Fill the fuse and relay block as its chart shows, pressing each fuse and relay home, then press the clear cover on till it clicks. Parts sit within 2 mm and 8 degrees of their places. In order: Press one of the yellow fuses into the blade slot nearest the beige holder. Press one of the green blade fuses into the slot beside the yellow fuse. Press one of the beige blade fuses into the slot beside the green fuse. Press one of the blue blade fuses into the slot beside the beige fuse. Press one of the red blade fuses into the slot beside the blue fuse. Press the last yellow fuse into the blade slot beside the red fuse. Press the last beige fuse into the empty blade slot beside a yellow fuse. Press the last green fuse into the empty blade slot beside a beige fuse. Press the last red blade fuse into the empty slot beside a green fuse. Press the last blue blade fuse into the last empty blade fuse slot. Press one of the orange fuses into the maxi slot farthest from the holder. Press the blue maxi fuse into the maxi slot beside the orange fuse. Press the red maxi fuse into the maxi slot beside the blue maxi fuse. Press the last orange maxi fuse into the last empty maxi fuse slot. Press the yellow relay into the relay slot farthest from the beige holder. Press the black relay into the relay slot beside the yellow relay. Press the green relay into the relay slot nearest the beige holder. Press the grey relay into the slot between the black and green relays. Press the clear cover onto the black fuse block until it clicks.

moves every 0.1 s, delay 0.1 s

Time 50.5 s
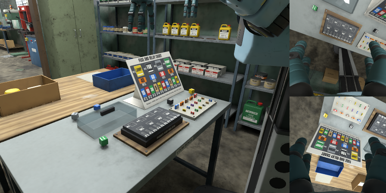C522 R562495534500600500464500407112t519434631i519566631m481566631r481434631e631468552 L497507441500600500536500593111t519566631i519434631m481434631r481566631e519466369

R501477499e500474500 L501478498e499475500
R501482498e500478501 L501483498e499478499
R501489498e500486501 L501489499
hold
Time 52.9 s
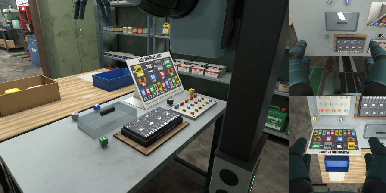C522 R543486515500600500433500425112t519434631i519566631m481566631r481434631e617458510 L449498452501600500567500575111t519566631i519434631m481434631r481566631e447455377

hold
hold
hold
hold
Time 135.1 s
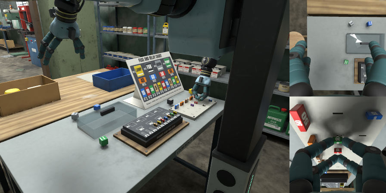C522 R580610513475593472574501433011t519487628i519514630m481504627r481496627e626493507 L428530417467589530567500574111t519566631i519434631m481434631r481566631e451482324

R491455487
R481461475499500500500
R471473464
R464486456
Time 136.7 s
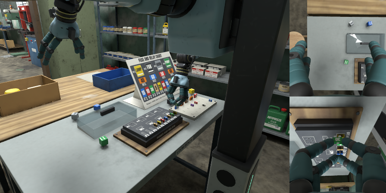C522 R534594457478593470575497434011t518487628i519514630m481504627r481496627e608513512 L428530417467589530567500574111t519566631i519434631m481434631r481566631e451482324

R461499451e447537487
R461499452
R462499452500500500500
R462499453
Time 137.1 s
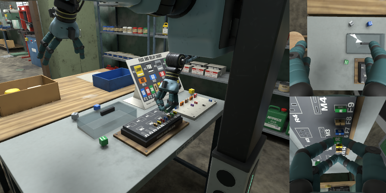C522 R519594439478593469575496434011t518487628i519514630m481504627r481496627e589527508 L428530417467589530567500574111t519566631i519434631m481434631r481566631e451482324

R464499455499500500500
R470502462
R478507471
R487513482e482507485
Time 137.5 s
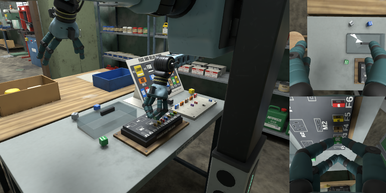C522 R508594425479593469575495434011t518487628i519514630m481504627r481496627e572536497 L428530416467589530567500574111t519566631i519434631m481434631r481566631e451482324

R495516491t501532480i500453455
R499513498
R501506500
hold
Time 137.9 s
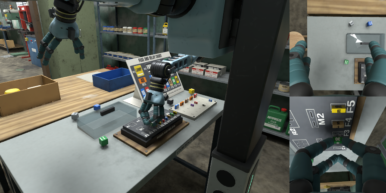C522 R504599421479592469575495434011t519487629i519514630m481504627r481496627e568538493 L428530417467589530567500574111t519566631i519434631m481434631r481566631e451482324

R502500500
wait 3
R502500501
hold
hold
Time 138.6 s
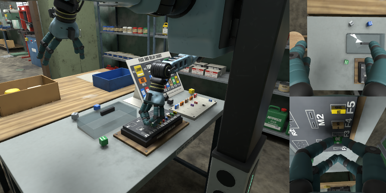C522 R504600421478592468575495434011t519487629i519514630m481504627r481496627e568538493 L428530416467589531567500574111t519566631i519434631m481434631r481566631e451482324

R502499500
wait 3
R501501500
R501502499t499531481i500453454
R501503498
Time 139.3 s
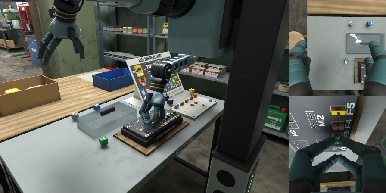C522 R504600421478592469575495434011t519487629i519514630m481504627r481496627e568538493 L428530416467589531567500574111t519566631i519434631m481434631r481566631e451482324

R500504498
R500504499
R501504500
R502504500
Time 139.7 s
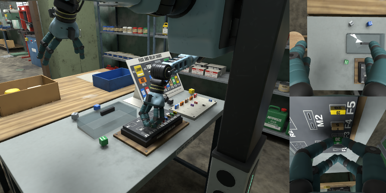C522 R504601420478592468575495434011t518486629i519514630m481504627r481496627e568539492 L428530416467589531567500574111t519566631i519434631m481434631r481566631e451482324

R502505500
hold
hold
hold
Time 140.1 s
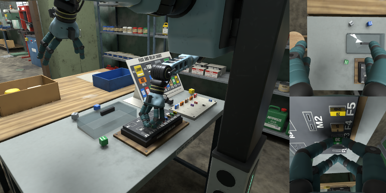C522 R504602420478592469575495434011t518486629i519514630m481504627r481496627e568539492 L428530417467589531567500574111t519566631i519434631m481434631r481566631e451482324

hold
R501505501
R501507501t500525487i500459468m500469474r500532474
R501505501t500509496i500484492m500488493r500512493
R501502501t500499500i500501500m500501500r500499500
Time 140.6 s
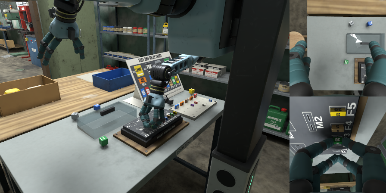C522 R504602420478592469575495434011t518486629i519514630m481505627r481495627e568539492 L428530416467589531567500574111t519566631i519434631m481434631r481566631e451482324

R501499500t500497500i500503500m500503500r500497500
R501498500t500497500i500503500m500503500r500497500
R501493500
R500488501
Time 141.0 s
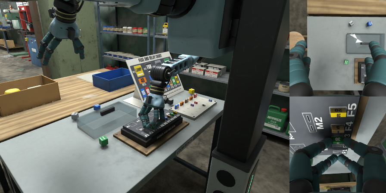C522 R504602420479592469575495434018t518483629i519517630m481508627r481492627e568539492 L428530417467589530567500574111t519566631i519434631m481434631r481566631e451482324

R498486504i500501500m500507501r500493501
R495489506t500498502i500502501m500509503r500490503
R492494508t500497502i500503501m500510503r500490503
R491499509m500508503r500492503
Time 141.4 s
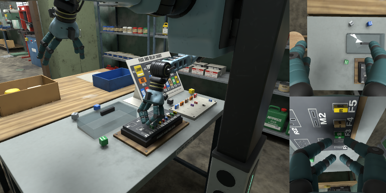C522 R503598421478592469575495434021t518482629i519519630m481513628r481487628e568538493 L428530416467589531567500574111t519566631i519434631m481434631r481566631e451482324

R494504507
R498508504m500503501
R500509501t500499500r500498500
R501508500
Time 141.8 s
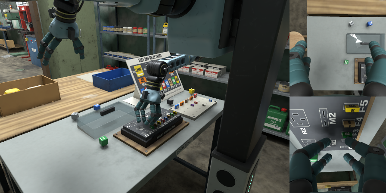C522 R500599424479592468575495434025t518480631i519521631m481520631r481480631e567537494 L428530417467589531567500574111t519566631i519434631m481434631r481566631e451482324

R501508501i500501501m500501500
R501505501
R501494503i500502502
R504484506i500503503
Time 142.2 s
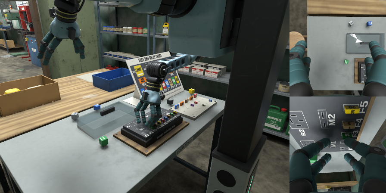C522 R500600424479592468575494434025t518479631i519520629m481521631r481479631e567538493 L428530416467589531567500574111t519566631i519434631m481434631r481566631e451482324

R516480517
R530483530i500500501e530484528
R540491540i500499499e542479532
R543496544e548475530
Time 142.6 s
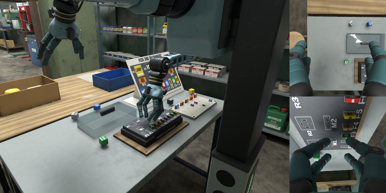C522 R504595429478592469575495434028t518479631i519523632m481521631r481478631e572535499 L427530416467589531567500574111t519566631i519434631m481434631r481566631e451482324

R543499546501500500500e551473526
R542500546e551469522
R542500545501500501500e552466518
R542500545
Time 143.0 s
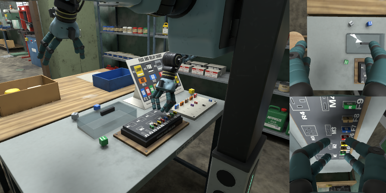C522 R519594445478592469575496434027t518479631i519521631m481521631r481478631e590525508 L428530417467589531567500574111t519566631i519434631m481434631r481566631e451482323

R543501545
R543500545501500500500
R543500545
R542500545501501500500
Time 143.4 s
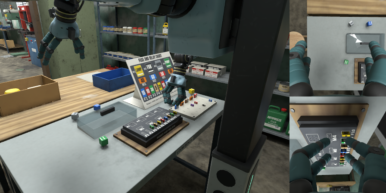C522 R534594461476592470575498434027t518479631i519521631m481521631r481478631e608512512 L428530417467589531567500574111t519566631i519434631m481434631r481566631e451482323

R541500545
R542500545501501501500
R542500545
R542500545
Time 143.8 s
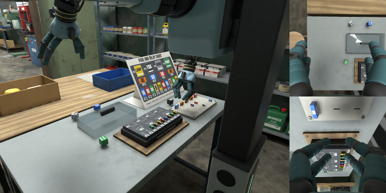C522 R549593478476593471574499433027t518479631i519521631m481521631r481478631e622498510 L428530417467589531567500574111t519566631i519434631m481434631r481566631e451482324

R541501545
R541502544501500500500
R537508540
R531514533
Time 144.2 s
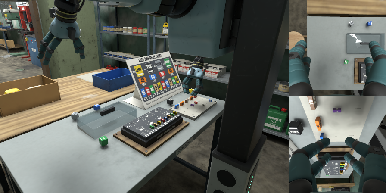C522 R563594494475592472574499433027t518479631i519521631m481521631r481478631e630487505 L428530417467589530567500574111t519566631i519434631m481434631r481566631e451482324

R522522523
R515527515
R509528508501500500500
R504526503
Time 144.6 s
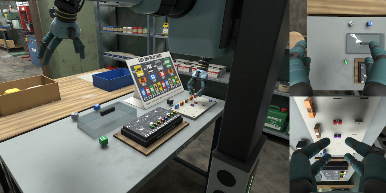C522 R572599503475592472574500433027t518479631i519521631m481521631r481478631e629488506 L428530417467589530567500574111t519566631i519434631m481434631r481566631e451482324

R502517500
hold
hold
hold
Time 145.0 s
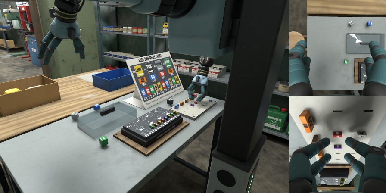C522 R573608505474593472574500433027t518479631i519521631m481521631r481478631e627492507 L428530417467589530567500574111t519566631i519434631m481434631r481566631e451482324

hold
hold
R499499499
hold
hold
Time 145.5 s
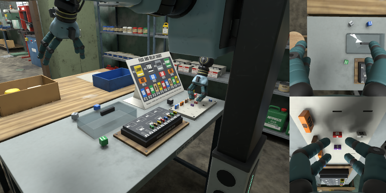C522 R573608505475593472574500433027t518479631i519521631m481521631r481478631e627492507 L428530417467589530567500574111t519566631i519434631m481434631r481566631e451482324

hold
R500506498
R500512498
R500513498
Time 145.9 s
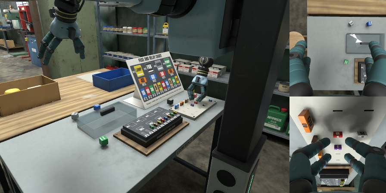C522 R573609504475593472574500433027t518479631i519521631m481521631r481478631e627493507 L428530417467589530567500574111t519566631i519434631m481434631r481566631e451482324

R500509499
R500504499
hold
R501500500
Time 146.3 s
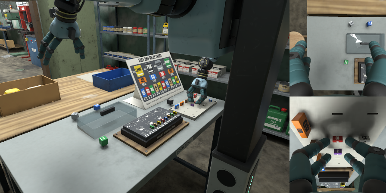C522 R573612504475593472574500433027t518479631i519521631m481521631r481478631e625496508 L428530417467589530567500574111t519566631i519434631m481434631r481566631e451482324

Rt500505500i500495500m500494500r500505500
Ri500495499m500495499r500505499
Rt500515494i500476490m500476490r500524490
Rt500504500i500496500m500495500r500504500
Rt500498501i500503502r500501502
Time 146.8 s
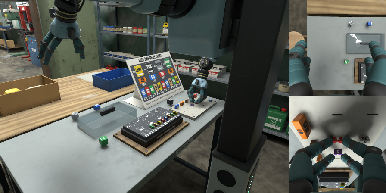C522 R573612504475593472574500433014t518485630i519515629m481509628r481491627e625496508 L428530417467589530567500574111t519566631i519434631m481434631r481566631e451482324

Ri500501501m500505504r500496504
Rt501515493i500476488m500481490r500519490
Rt501530482i500457469m500461470r500539470
R501498499t500536475i500452457m500457458r500543458
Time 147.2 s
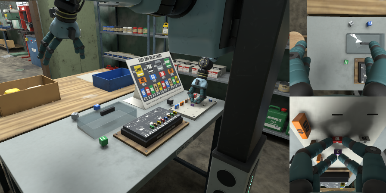C522 R573612504475593472574500433013t519485630i519514630m481505628r481494628e625496508 L428530417467589530567500574111t519566631i519434631m481434631r481566631e451482324

R501488499t500534477i500453458m500461461r500539462
R500475498i500453457
R495460493t500533478
R489453486
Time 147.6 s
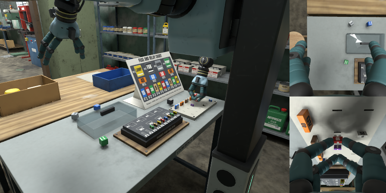C522 R573607504475593473574500433011t519487629i519514630m481504627r481495627e627493507 L428530417467589530567500574111t519566631i519434631m481434631r481566631e451482324

R478461472
R468475460
R461488453498499500500
R459495450
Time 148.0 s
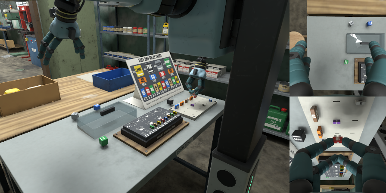C522 R565594494475593473574500433011t519487629i519514630m481504627r481495627e630486505 L428530417466589530567500574111t519566631i519434631m481434631r481566631e451482324

R459498449
R459499448499500500500e474533513
R459499448
R459499449
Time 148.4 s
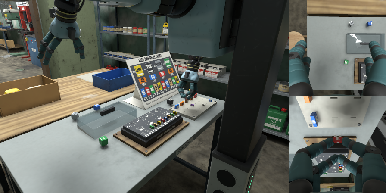C522 R550594476476593471575499433011t519487629i519514630m481504627r481495627e624496509 L428530417467589530567500574111t519566631i519434631m481434631r481566631e451482324

R459499449499500500500
R459499450499500499500
R459499450e451544499
R460499450
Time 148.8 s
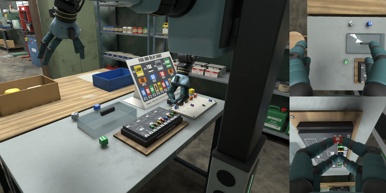C522 R537594460477593470575498434011t519487629i519514630m481504627r481495627e610511512 L428530417467589530567500574111t519566631i519434631m481434631r481566631e451482324

R460499449
R460499449499500500500
R460498449e445534477
R460498450499499500500e444529473
